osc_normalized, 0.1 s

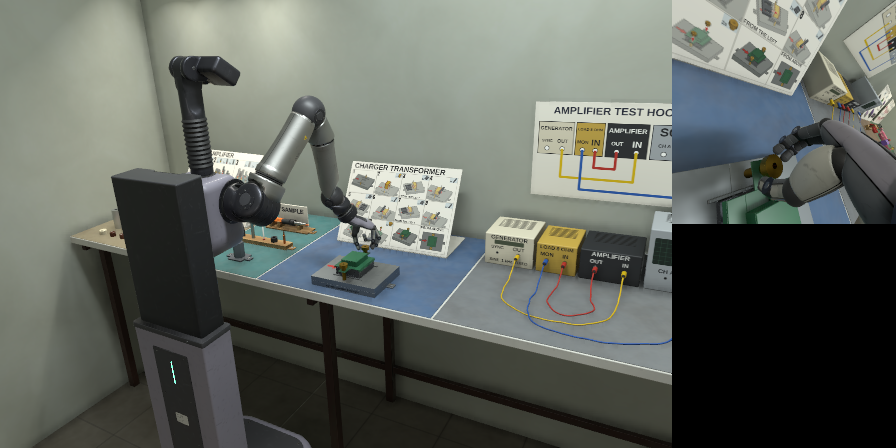R 424 -279 88, -1 0 -100, 63 -78 -1, 29, tips 13 18 104, 20 60 106, 5 60 105, -9 34 55. Base. Camera -986 -1073 766, 79 50 -35, 52 -85 -6

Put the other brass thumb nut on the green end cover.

[0.001, 0.001, -0.003, 0.014, 0.007, 0.340, 0.42, -0.002, 0.031, 0.003, 0.000, -0.037, 0.000, 0.000, -0.025, 0.006, 0.000, 0.000, 0.000, 0.000, 0.000, 0.000]
